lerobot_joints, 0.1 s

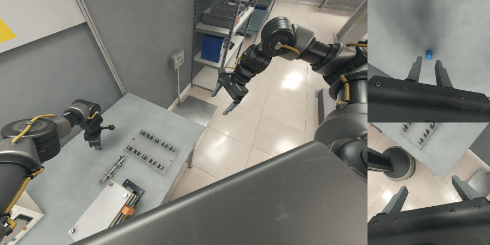R joints 84 64 -73 119 -81 12 56, 453 -324 1171, 8 37 -92, 100 0 8, 100. L joints 73 10 -114 35 -71 -6 32, 620 321 897, 0 34 -94, -100 0 0, 30. Torso joints 914. Base. Camera 119 -26 1600, 55 -21 -81, -35 -94 0
{"right_j1.pos": 83.7, "right_j2.pos": 64.3, "right_j3.pos": -72.6, "right_j4.pos": 119.0, "right_j5.pos": -80.8, "right_j6.pos": 12.1, "right_j7.pos": 55.8, "right_grip.pos": 91, "left_j1.pos": 72.7, "left_j2.pos": 9.5, "left_j3.pos": -113.9, "left_j4.pos": 35.4, "left_j5.pos": -70.8, "left_j6.pos": -6.3, "left_j7.pos": 31.7, "left_grip.pos": 27, "t1.pos": 914.2, "forward.pos": 0.0, "left.pos": 0.0, "turn_left.pos": 0.0}

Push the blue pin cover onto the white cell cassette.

{"right_j1.pos": 83.7, "right_j2.pos": 64.3, "right_j3.pos": -72.6, "right_j4.pos": 119.0, "right_j5.pos": -80.8, "right_j6.pos": 12.1, "right_j7.pos": 55.7, "right_grip.pos": 91, "left_j1.pos": 70.2, "left_j2.pos": 6.7, "left_j3.pos": -115.6, "left_j4.pos": 28.2, "left_j5.pos": -68.4, "left_j6.pos": -4.1, "left_j7.pos": 28.8, "left_grip.pos": 27, "t1.pos": 914.2, "forward.pos": 0.1, "left.pos": 0.0, "turn_left.pos": 0.0}
